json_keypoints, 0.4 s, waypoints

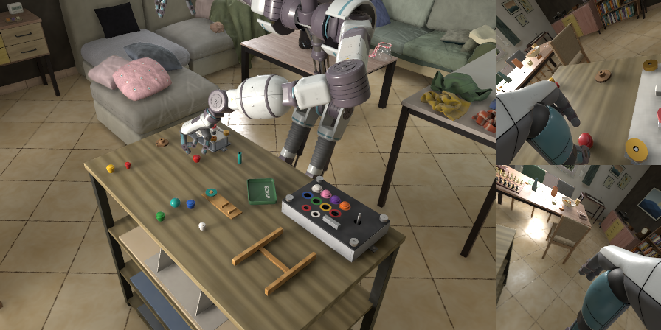R 420 -460 1312, -1 0 -100, 90 -44 -1, 119, tips 21 -14 152, 30 130 154, 6 130 155. L 686 29 953, -1 0 -100, -76 65 1, 23, tips 21 -28 153, 22 -88 155, 9 -54 93. Base. Camera 1390 1165 1862, -52 -61 -60, -76 65 0
{"right": {"points": [420.3, -460.3, 1432.3, 357.1, -429.5, 1312.8, 482.1, -490.3, 1311.8], "thumb": [21.3, -13.6, 151.9], "index": [29.9, 129.6, 153.6], "middle": [5.7, 130.3, 154.5]}, "left": {"points": [686.5, 29.2, 1073.5, 669.5, 42.9, 953.6, 701.8, 15.3, 953.4], "thumb": [21.2, -28.1, 153.0], "index": [22.3, -88.0, 154.7], "middle": [8.8, -53.9, 92.8]}, "base": [0.0, 0.0, 0.000]}

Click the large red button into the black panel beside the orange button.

{"right": {"points": [419.8, -459.1, 1432.6, 356.6, -428.3, 1313.1, 481.6, -489.1, 1312.1], "index": [30.0, 129.5, 153.6]}, "left": {"points": [685.8, 29.9, 1048.5, 670.4, 43.5, 928.4, 703.3, 15.7, 928.7], "thumb": [21.5, -27.6, 153.2], "index": [22.7, -88.2, 154.7], "middle": [8.7, -53.9, 93.4]}, "base": [0.0, 0.1, 0.000]}
